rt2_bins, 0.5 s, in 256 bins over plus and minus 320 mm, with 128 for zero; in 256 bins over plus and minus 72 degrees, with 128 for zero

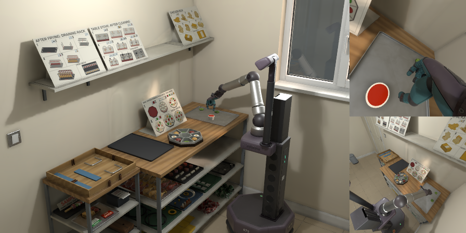R 626 -225 80, 0 1 -100, 98 -18 0, 30, tips 15 16 124, 15 78 125, 7 44 74, -10 40 66, -21 39 59. Base. Camera -1119 2803 1406, 53 -76 -37, -82 -57 0

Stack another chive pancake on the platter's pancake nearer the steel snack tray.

0 129 94 122 128 128 108 174 128 128 128 128 128 128 128 128 128 128 128 128 128 128 128 128 128 128
